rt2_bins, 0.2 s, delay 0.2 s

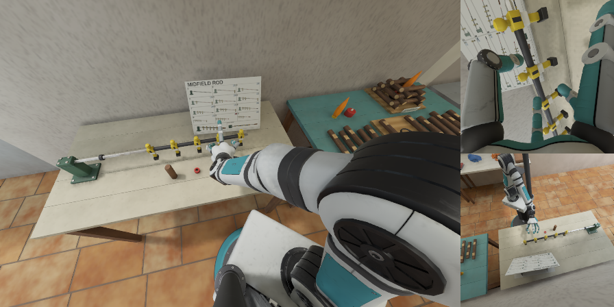R 362 455 968, 70 42 -58, -67 66 -33, 78, tips 0 -47 147, 109 -35 133, 27 38 147, -27 38 146, -113 -36 129. Base. Camera 2 222 1563, 48 26 -84, 48 -88 0

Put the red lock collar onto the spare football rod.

0 108 143 121 89 115 160 128 128 128 128 128 128 128 128 128 128 128 128 128 128 128 128 128 128 128
